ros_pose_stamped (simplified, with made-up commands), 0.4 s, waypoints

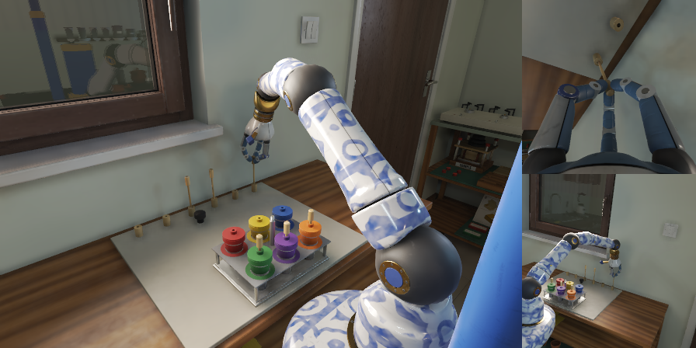R 683 -199 133, 29 1 -96, 96 2 29, 7, tips 0 -11 145, 10 5 146, -10 6 146. Base. Camera -76 410 522, 69 -59 -42, -65 -76 0
pose: {position: {x: 0.6832, y: -0.1994, z: 0.1333}, orientation: {x: 0.691, y: 0.708, z: 0.106, w: 0.103}}
gripper: {position: 0.0069}
thumb: {thumb_x: 0.0000, thumb_y: -0.0112, thumb_z: 0.1449}
index: {index_x: 0.0099, index_y: 0.0053, index_z: 0.1458}
middle: {middle_x: -0.0103, middle_y: 0.0059, middle_z: 0.1457}
base: {forward: 0.0000, left: 0.0000, turn_left: 0.000}

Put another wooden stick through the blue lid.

pose: {position: {x: 0.6770, y: -0.1969, z: 0.1819}, orientation: {x: 0.691, y: 0.708, z: 0.106, w: 0.104}}
gripper: {position: 0.0190}
thumb: {thumb_x: 0.0000, thumb_y: 0.0099, thumb_z: 0.1319}
index: {index_x: -0.0192, index_y: -0.0106, index_z: 0.1217}
middle: {middle_x: 0.0187, middle_y: -0.0110, middle_z: 0.1216}
